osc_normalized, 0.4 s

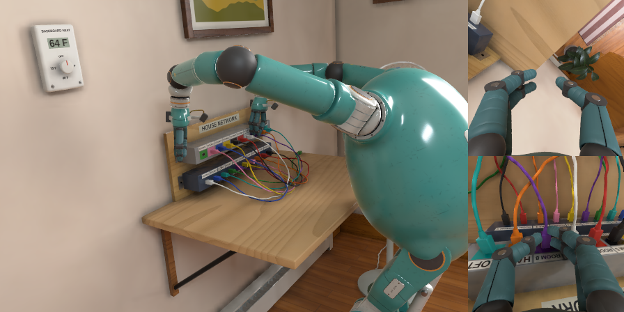R 625 -111 177, 8 15 -99, -11 98 14, 8, tips 0 -14 145, 12 10 146, -12 13 147. L 523 415 235, 11 7 -99, -71 70 -3, 30, tips 0 24 146, 12 -23 147, -12 -23 146. Base. Camera -388 1195 553, 64 -72 -27, -76 -64 -9

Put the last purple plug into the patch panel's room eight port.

[-0.032, 0.001, 0.002, 0.000, 0.000, 0.000, 1.00, 0.000, 0.000, 0.000, 0.000, 0.000, 0.000, 0.000, 0.000, 0.000, 0.000, 0.000, 0.000, 0.000, 0.000, 0.000, 0.52, 0.000, 0.000, 0.000, 0.000, 0.000, 0.000, 0.000, 0.000, 0.000, 0.000, 0.000, 0.000]
